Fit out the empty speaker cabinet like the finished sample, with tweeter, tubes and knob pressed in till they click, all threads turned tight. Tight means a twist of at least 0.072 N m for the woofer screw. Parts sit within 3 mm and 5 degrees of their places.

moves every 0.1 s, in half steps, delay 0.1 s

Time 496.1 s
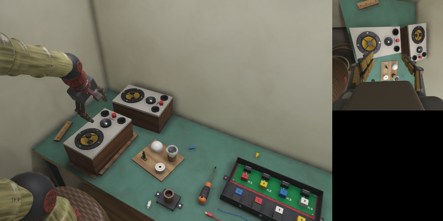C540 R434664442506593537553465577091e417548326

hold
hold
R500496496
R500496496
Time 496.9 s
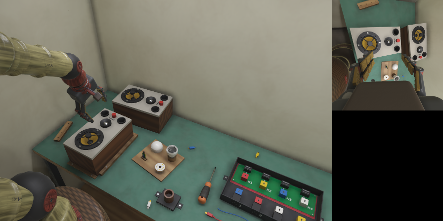C540 R433664441506593537553466577091e417548325

hold
hold
hold
hold
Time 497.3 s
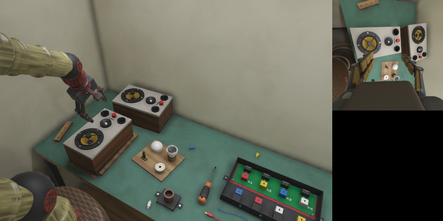C540 R433664441506593537553466577091e417548325

done
